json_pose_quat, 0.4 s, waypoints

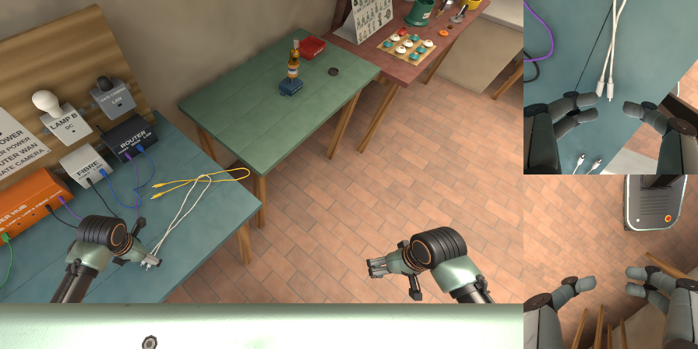R 262 -343 78, 0 0 -100, 0 100 0, 36, tips 0 -27 130, 12 26 131, -12 26 131. L 300 337 52, 0 0 -100, -31 -95 0, 30, tips 0 24 129, 12 -23 130, -12 -24 130. Base. Head 0 58. Camera 119 -1 817, 52 0 -85, 0 -100 0
{"right": {"position": [0.262, -0.343, 0.078], "rotation": [0.002, 0.000, 1.000, 0.000], "gripper": 0.036, "thumb": [0.000, -0.027, 0.130], "index": [0.012, 0.026, 0.131], "middle": [-0.012, 0.026, 0.131]}, "left": {"position": [0.300, 0.337, 0.052], "rotation": [0.001, -0.987, 0.159, 0.001], "gripper": 0.030, "thumb": [0.000, 0.024, 0.129], "index": [0.012, -0.023, 0.130], "middle": [-0.012, -0.024, 0.130]}, "base": [0.000, 0.000, 0.000], "head": [0.001, 1.020]}

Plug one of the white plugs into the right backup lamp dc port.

{"right": {"position": [0.263, -0.342, 0.078], "rotation": [0.001, 0.000, 1.000, -0.001], "thumb": [0.000, -0.028, 0.131], "index": [0.012, 0.027, 0.131]}, "left": {"position": [0.262, 0.348, 0.021], "rotation": [0.001, -0.989, 0.151, 0.000], "gripper": 0.023, "thumb": [0.000, 0.021, 0.129], "index": [0.012, -0.019, 0.130], "middle": [-0.012, -0.019, 0.130]}, "head": [-0.001, 1.018]}
